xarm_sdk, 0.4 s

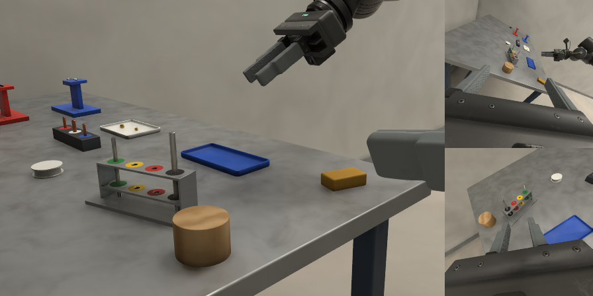R 601 -159 172, 80 26 -55, 29 -96 -4, 36. L 544 302 221, 48 -86 -20, -81 -52 28, 110. Camera 674 528 271, -2 -96 -29, -100 4 -4
right.set_servo_cartesian([600.6, -158.8, 171.5, -176.3, -56.7, 13.6])
right.set_gripper_position(277)
left.set_servo_cartesian([543.7, 301.7, 221.2, 125.5, -70.3, -4.7])
left.set_gripper_position(850)

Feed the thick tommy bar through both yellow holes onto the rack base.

right.set_servo_cartesian([657.1, -93.4, 161.7, -179.4, -45.3, 14.6])
left.set_servo_cartesian([543.2, 301.1, 221.6, 125.6, -70.3, -4.8])
